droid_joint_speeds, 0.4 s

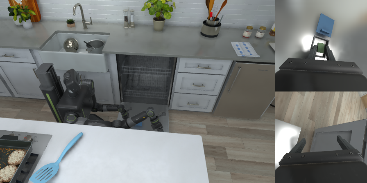R joints 78 4 44 -19 -93 160, 798 -189 620, 50 -40 -77, 30 -75 59, 110. L joints -3 4 100 18 -65 -167, 479 216 199, 52 -21 -83, 16 -93 34, 31. Torso joints 209. Camera 704 -1015 1853, -9 72 -69, 99 11 -1

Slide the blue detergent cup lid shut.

[0.00, 0.00, 0.00, 0.00, 0.00, 0.00, 0.00, 0.02, 0.01, 0.17, -0.01, -0.18, 0.07, 0.63, 0.000]
